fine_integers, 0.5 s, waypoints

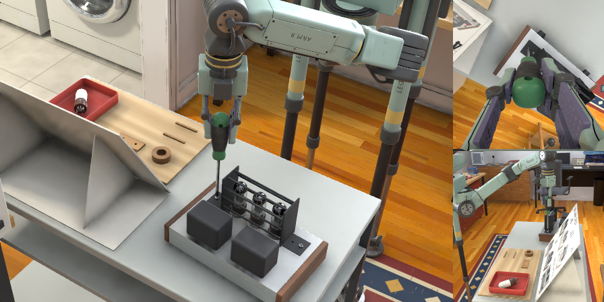R 724 -74 230, 0 0 -100, -46 89 0, 31. Base. Camera 1631 356 1037, -69 -32 -65, -45 89 4
72400,-7426,23014,7500,-30505,-26,3115,0,0,0

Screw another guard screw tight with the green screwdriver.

72506,-7591,23143,23219,-21210,-18,1939,-2,20,0
